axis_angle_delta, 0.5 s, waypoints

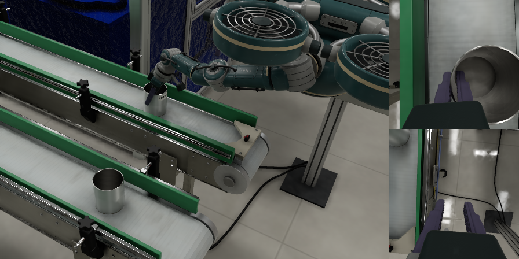R 373 -100 229, 14 0 -99, 0 -100 0, 29. L 534 138 71, 37 3 -93, 7 -100 0, 7. Camera -155 1210 1006, 32 -70 -64, -88 -47 8

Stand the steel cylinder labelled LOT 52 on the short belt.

right position: 0.0 0.0 0.0
left position: 0.1 -0.1 5.8; rotation: -0.24 -0.83 -0.50 0.2; gripper: 0.0
